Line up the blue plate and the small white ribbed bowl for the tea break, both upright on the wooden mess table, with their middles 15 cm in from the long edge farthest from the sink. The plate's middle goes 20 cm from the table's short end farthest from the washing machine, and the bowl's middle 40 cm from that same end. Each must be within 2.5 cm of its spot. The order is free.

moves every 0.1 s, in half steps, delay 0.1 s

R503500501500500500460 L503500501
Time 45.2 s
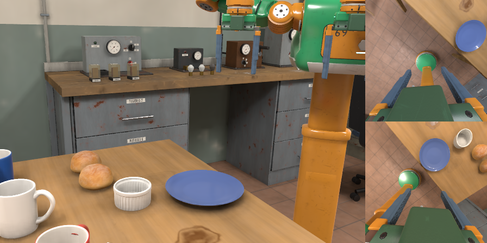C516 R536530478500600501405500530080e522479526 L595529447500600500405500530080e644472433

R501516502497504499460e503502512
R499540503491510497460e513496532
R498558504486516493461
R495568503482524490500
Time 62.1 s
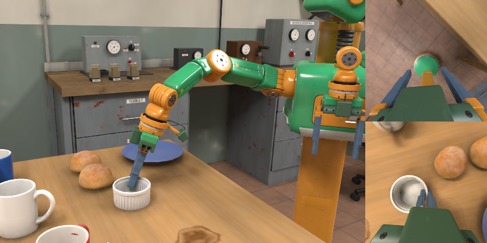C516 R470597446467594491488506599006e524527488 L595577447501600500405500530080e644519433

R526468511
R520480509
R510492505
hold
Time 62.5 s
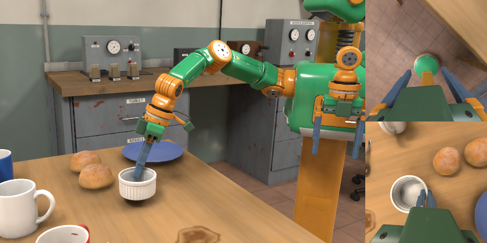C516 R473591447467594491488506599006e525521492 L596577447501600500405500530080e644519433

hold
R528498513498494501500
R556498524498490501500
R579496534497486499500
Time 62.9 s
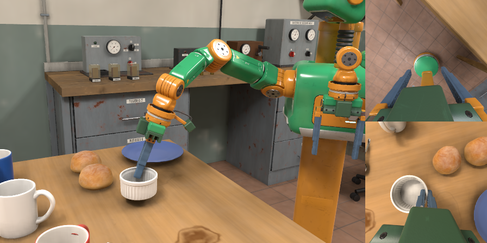C516 R475591448466594490486505599006e525519494 L595577447501600501405500530080e644519433

R592498538498484497500
R593504540500484496500
R584510538501486497500
R566518529501488497500e507490526
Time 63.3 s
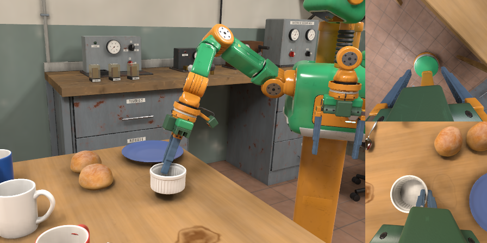C516 R492591456467593486476507597006e528510505 L596577447501600501405500530080e644519433

R546522520501492497500e497504514
R526522511
R512518504
hold
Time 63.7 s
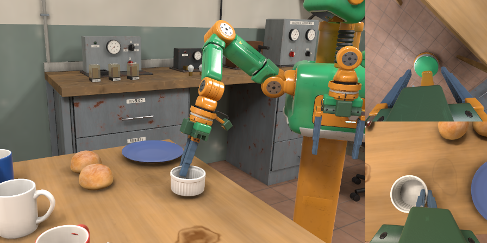C516 R501596460469594484471506595006e529508509 L596577447501600500405500530080e644519433

R504500502
hold
hold
hold
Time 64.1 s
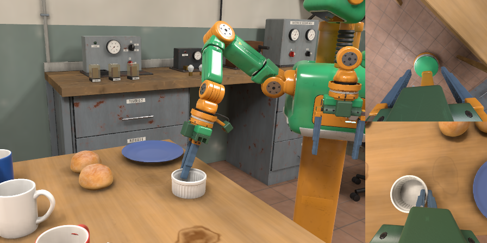C516 R501597461469594484471506595006e529508508 L596577447501600500405500530080e644519433

hold
R502498499
hold
hold
R501498502
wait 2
R503498501500500500528
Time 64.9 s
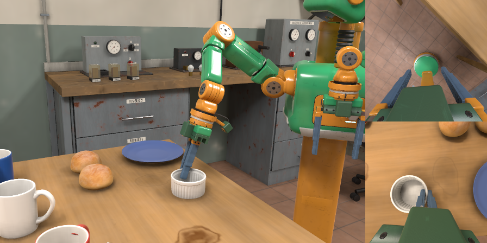C516 R501597460469594484471506595006e528509508 L596577447501600500405500530080e644519433

hold
hold
hold
R504488502
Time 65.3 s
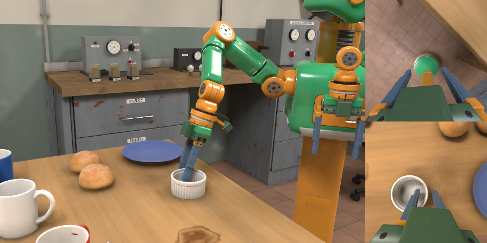C516 R501597460469594485471506595034e528509508 L596577447501600500405500530080e644519433

R507468503
R509450506
R512440507e509494537
R510450505e503500531
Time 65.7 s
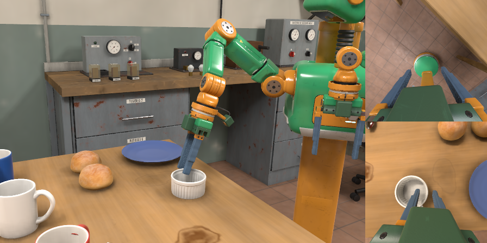C516 R502591461469594484471506595034e530506511 L596577447501600501405500530080e644519433

R506474501
hold
R501500502
hold
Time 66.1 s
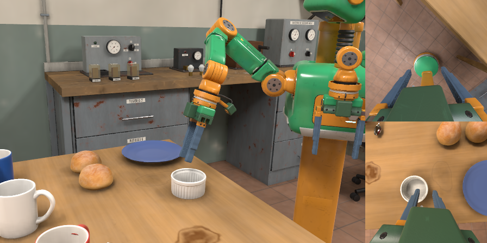C516 R503585461469594484471506595034e531506515 L596577447501600500405500530080e644519433

hold
hold
R503504508490504499481
R504508514480510499500
